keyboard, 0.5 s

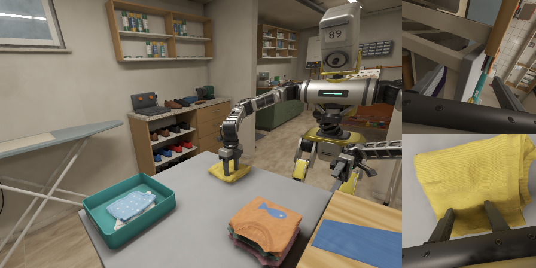R 107 436 748, 0 100 0, 75 0 66, 56. L 491 449 627, -75 34 -57, -23 -94 -25, 91. Base. Camera 460, -2 31 95, 100 7 0

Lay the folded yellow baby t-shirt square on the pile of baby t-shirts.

R> d49 s39 q1
